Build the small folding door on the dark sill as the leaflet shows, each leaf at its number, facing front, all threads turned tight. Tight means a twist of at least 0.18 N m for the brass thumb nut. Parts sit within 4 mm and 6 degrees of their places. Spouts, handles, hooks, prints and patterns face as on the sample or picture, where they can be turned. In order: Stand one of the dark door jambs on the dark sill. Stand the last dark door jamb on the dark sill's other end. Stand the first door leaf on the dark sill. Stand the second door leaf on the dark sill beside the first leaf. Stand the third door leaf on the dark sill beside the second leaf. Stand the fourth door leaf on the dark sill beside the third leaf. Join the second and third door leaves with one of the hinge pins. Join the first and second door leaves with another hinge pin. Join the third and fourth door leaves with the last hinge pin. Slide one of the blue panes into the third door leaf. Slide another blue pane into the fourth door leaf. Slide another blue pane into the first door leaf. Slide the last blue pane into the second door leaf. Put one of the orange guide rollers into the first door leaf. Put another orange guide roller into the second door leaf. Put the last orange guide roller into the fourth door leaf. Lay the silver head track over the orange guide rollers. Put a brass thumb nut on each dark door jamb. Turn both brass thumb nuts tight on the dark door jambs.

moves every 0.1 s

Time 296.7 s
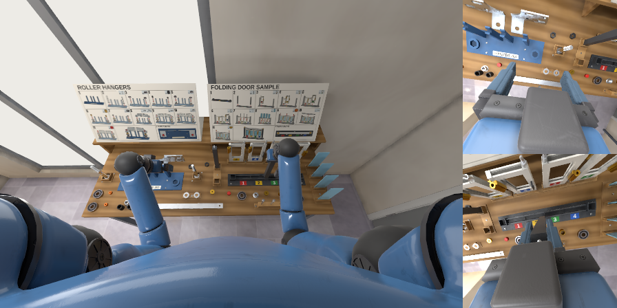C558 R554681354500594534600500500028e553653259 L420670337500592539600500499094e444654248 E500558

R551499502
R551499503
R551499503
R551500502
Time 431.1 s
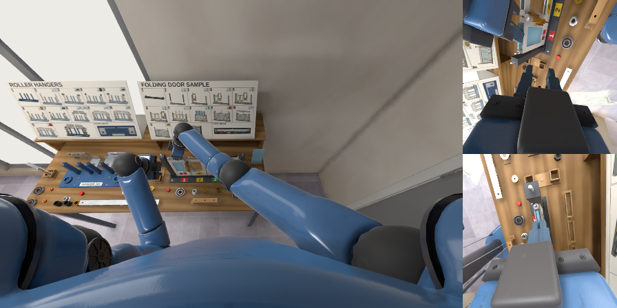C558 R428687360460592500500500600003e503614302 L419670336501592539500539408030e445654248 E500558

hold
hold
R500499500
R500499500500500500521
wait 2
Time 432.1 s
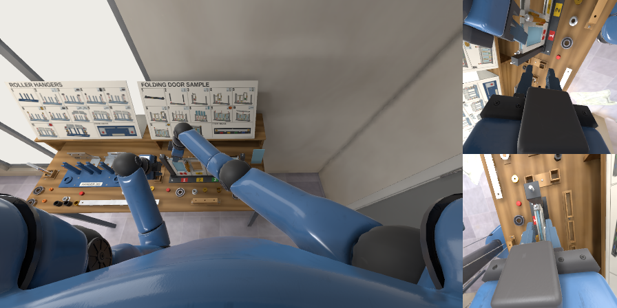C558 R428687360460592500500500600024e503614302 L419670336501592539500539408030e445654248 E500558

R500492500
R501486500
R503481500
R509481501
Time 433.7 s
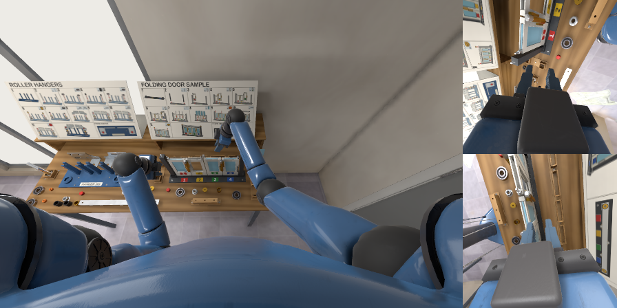C558 R485678370462592500500500600024e535637296 L419670336501592539500539408030e445654248 E500558

R551505509
R551505509500500499500
R550506509
R550508509
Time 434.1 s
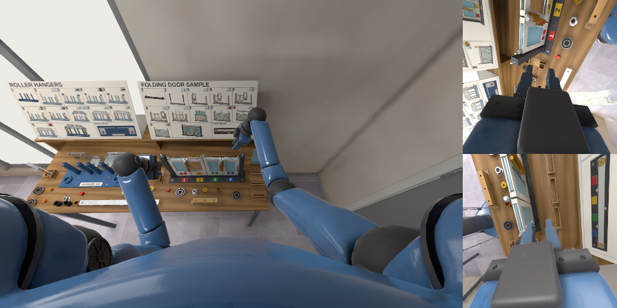C558 R507680374462593500500500600024e544638296 L419670336501592539500539408030e445654248 E500558

R550510509500500499500
R549511509
R547511509500500499500
R541512507
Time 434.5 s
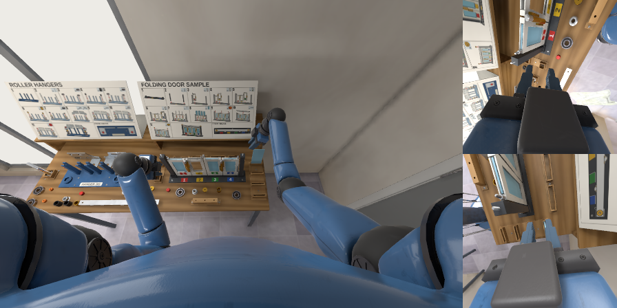C558 R529685378463593500500500600024e552637298 L419670336501592539500539408030e445654248 E500558

R532513506500500499500
R521517504
R511523502500500499500
R504523500
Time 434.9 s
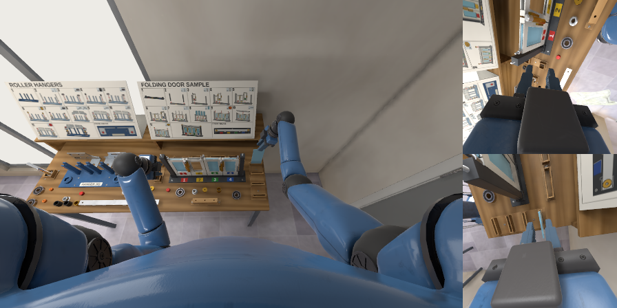C558 R539693379464593500500501600024e556636300 L419670336501592539500539408030e444654248 E500558

R501517500
R500510500
R500504500
hold
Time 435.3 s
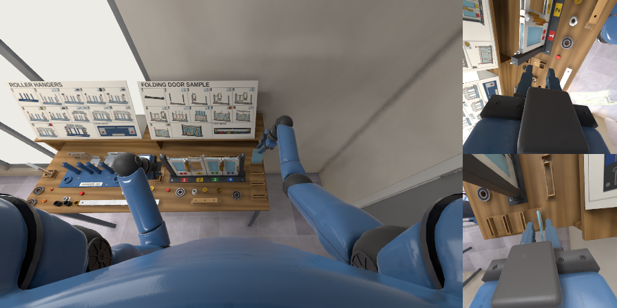C558 R539698379464593500500501600024e556636300 L419670336501592539500539408030e445654248 E500558

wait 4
R500500500500500500476
hold
hold
hold
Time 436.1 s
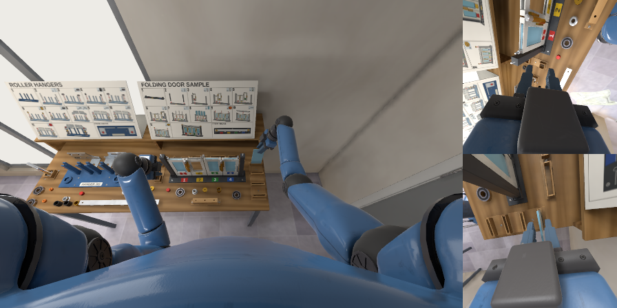C558 R539699379464593500500500600014e556636300 L419670336501592539500539408030e445654248 E500558

hold
hold
R500496500
R500491500
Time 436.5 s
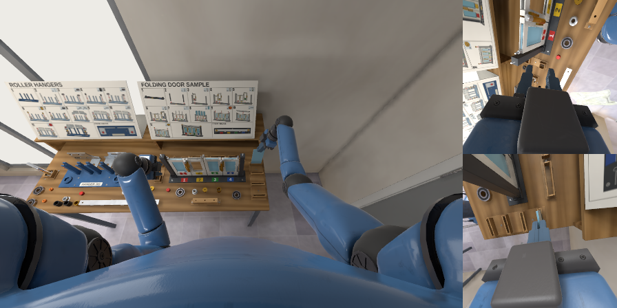C558 R539698379464593499500501600003e556636300 L419670336501592539500539408030e445654248 E500558

R500483500
R499474501501499500500
R493470499
R484471496500500500500
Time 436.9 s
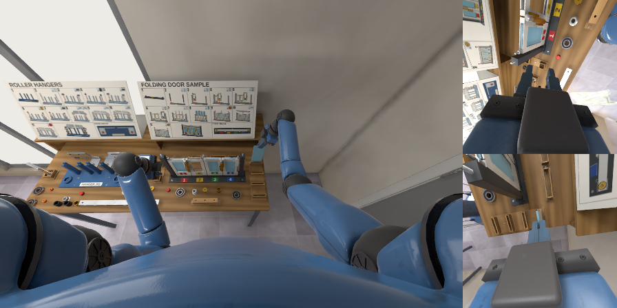C558 R539690380464593500499500600003e556636300 L419670336501592539500539408030e445654248 E500558

R475470493
R468466491
R464464490
R462465490
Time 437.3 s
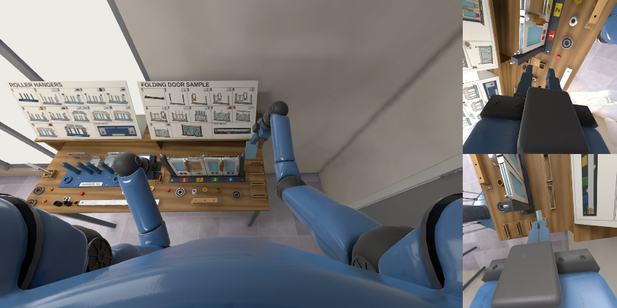C558 R525673376465594500500500600003e550637298 L419670336501592539500539408030e445654248 E500558

R460466490
R458468490500500501500
R457471489502500501500
R456473489504500502500
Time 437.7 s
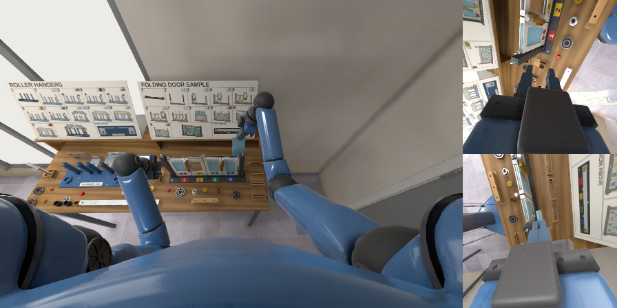C558 R507659372464593502500498600003e542636299 L419670336501592539500539408030e445654248 E500558

R454473489504500503500
R454473489503500502500
R455474489502499502500
R455475489501499502500
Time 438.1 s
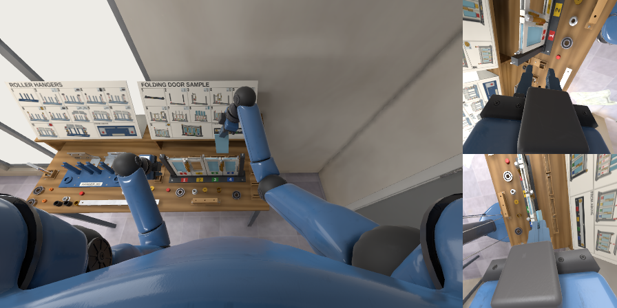C558 R487648367462592506500493600003e533634299 L419670336501592539500539408030e445654248 E500558

R453477488
R452481487499500501500
R453486487498500500500
R454491487496500498500
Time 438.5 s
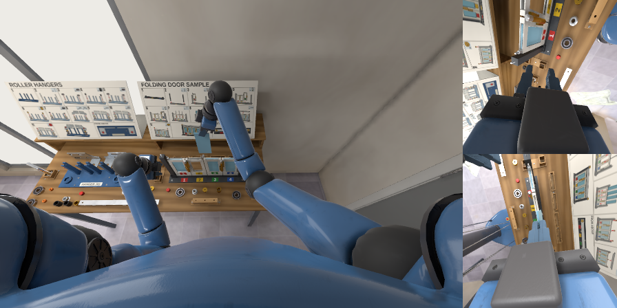C558 R466640362461592505499495600003e522629300 L419670336501592539500539408030e445654248 E500558

R461495489496500497500
R472498493497500498500
R483501499498500499500
R492504504
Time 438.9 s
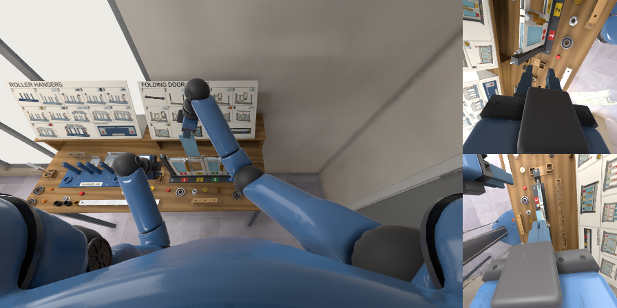C558 R453639359464593500499500600003e514623302 L419670336501592539500539408030e445654248 E500558

R498505504
hold
hold
R500499500
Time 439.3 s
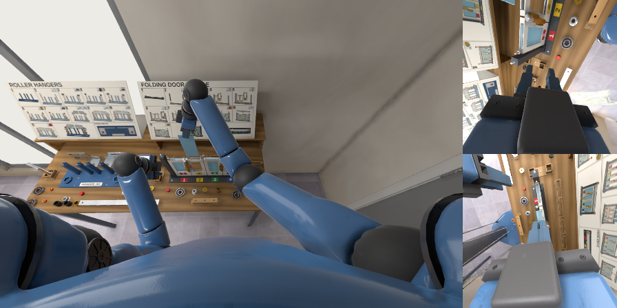C558 R452640360464593500499500600003e513622302 L419670336501592539500539408030e444654248 E500558

hold
hold
hold
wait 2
R501500500500501500500
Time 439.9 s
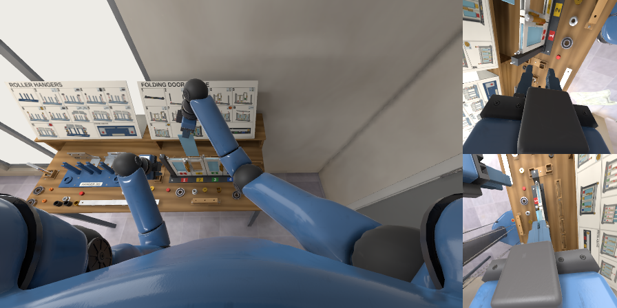C558 R452640360464593500499500600003e513622302 L419670336501592539500539408030e445654248 E500558

R501502500
R501504500
R501505500
R500505500
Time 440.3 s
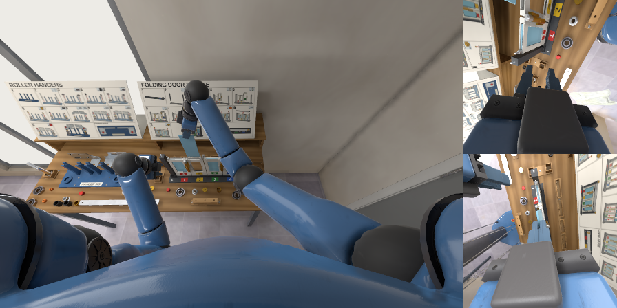C558 R452642360464593500500500600003e514623302 L419670336501592539500539408030e445654248 E500558

R500505500
R500504500
R500504500
R500504499
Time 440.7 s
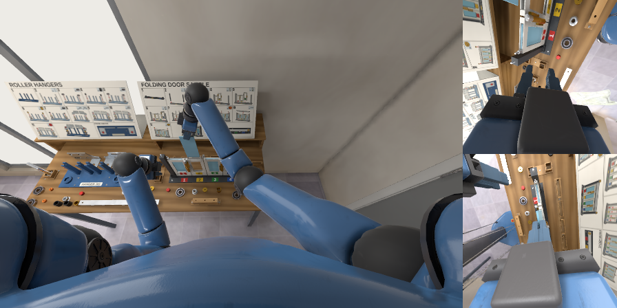C558 R452644360464593500500500600003e514623301 L419670336501592539500539408030e445654248 E500558

R500505499
R500504500
R500504500
R500505500
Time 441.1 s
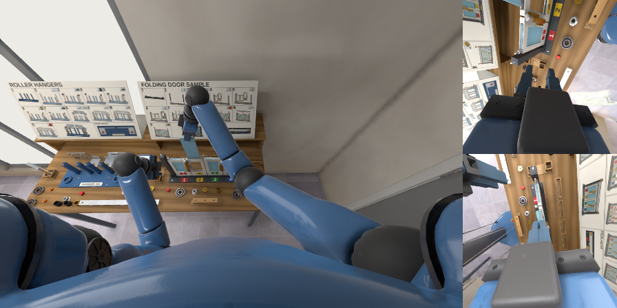C558 R452646360464593500500500600003e515624301 L419670336501592539500539408030e445654248 E500558

R500505500
R501504500
R501504500
R500505499
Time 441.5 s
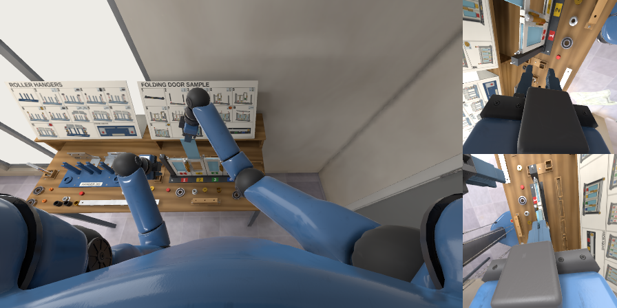C558 R452648361464593500500500600003e515625300 L419670336501592539500539408030e445654248 E500558

R500504499
R500503500
hold
hold
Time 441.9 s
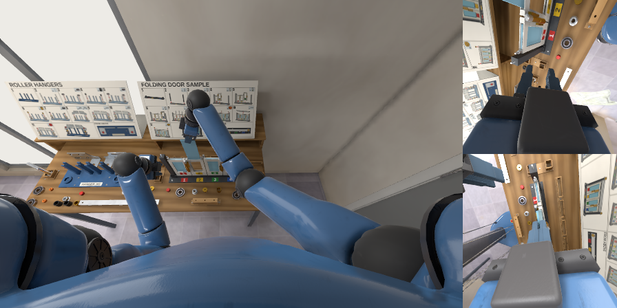C558 R452650360464593500500500600003e515625300 L419670336501592539500539408030e445654248 E500558

R501499500501500500500
hold
hold
R500504499
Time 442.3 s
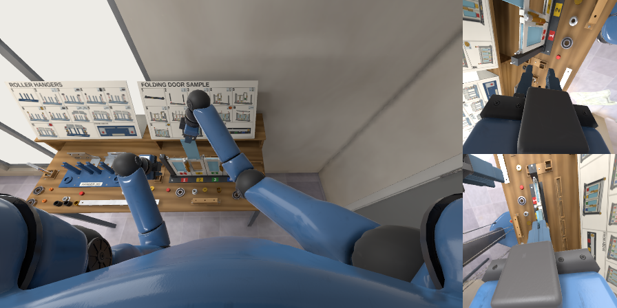C558 R452650361464593501500499600003e515626300 L419670336501592539500539408030e445654248 E500558

R500511499
R500518500
R501523500
R501526500
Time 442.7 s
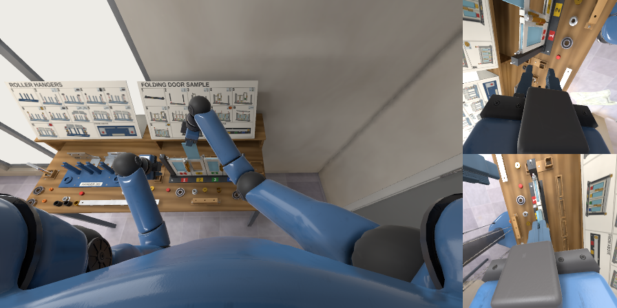C558 R452657360464593501500499600003e517628298 L419670336501592539500539408030e445654248 E500558

R501527500
R501526500
R501527500
R500527500
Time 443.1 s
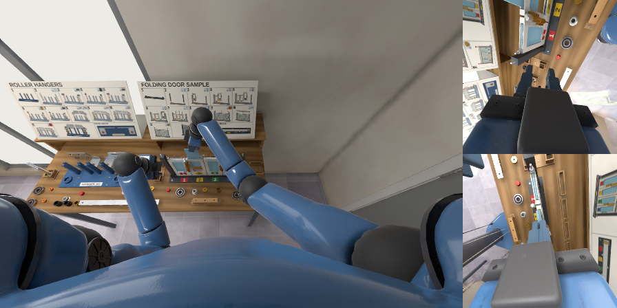C558 R452669360464593501500499600003e518630296 L419670336501592539500539408030e445654248 E500558

R500526500
R501526500
R501526500
R501521500
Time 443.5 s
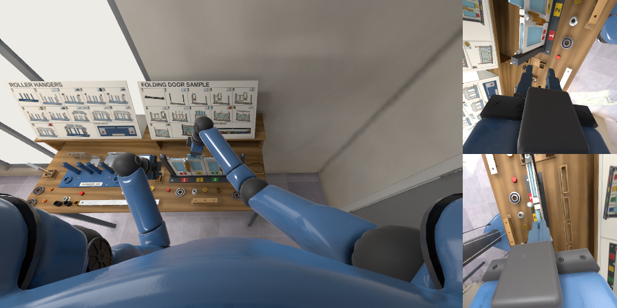C558 R452681361464593501500499600003e519631295 L419670336501592539500539408030e445654248 E500558

R500515499
R500510500
R500506500
R501502500
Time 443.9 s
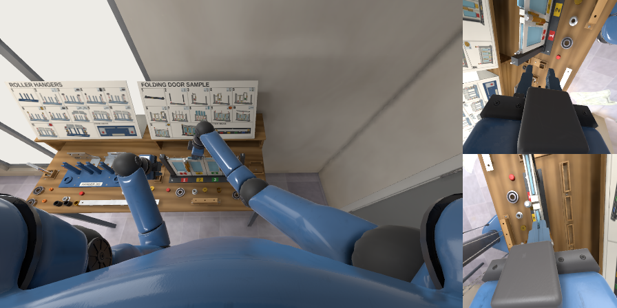C558 R452686361464593501500499600003e519632295 L419670336501592539500539408030e445654248 E500558

hold
hold
hold
R500500500500500500521 L500500500500500500497
hold
